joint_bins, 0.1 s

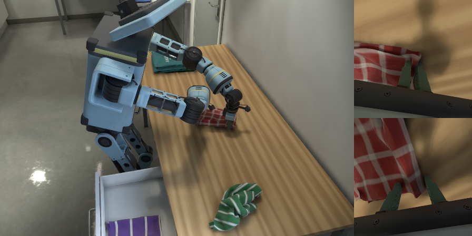R joints 86 3 -106 85 70 -68 104, 389 66 802, 3 8 -100, -28 -96 -8, 51. L joints 90 -6 -114 37 -83 65 -151, 569 24 797, 2 4 -100, -27 -96 -4, 10. Torso joints 486. Base. Camera 316 -1237 1893, -3 77 -64, 100 4 0

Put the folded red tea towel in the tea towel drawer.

128 129 128 129 128 128 128 117 128 128 128 128 128 128 128 13 128 128 128 128
